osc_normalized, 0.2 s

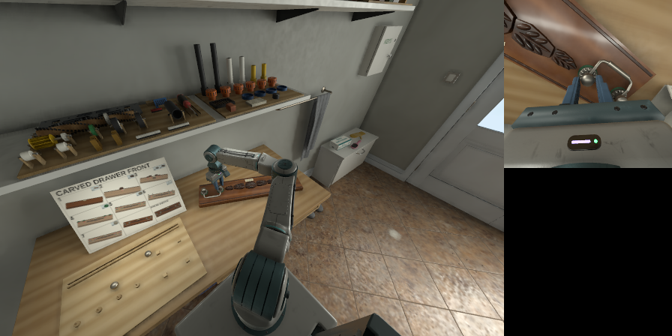R 587 -199 63, 0 0 -100, -18 98 0, 29. Base. Camera -14 94 769, 55 -50 -67, -67 -74 0

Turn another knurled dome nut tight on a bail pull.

[0.001, -0.003, -0.002, 0.000, 0.000, 0.003, 0.82, 0.000, 0.000, 0.000]
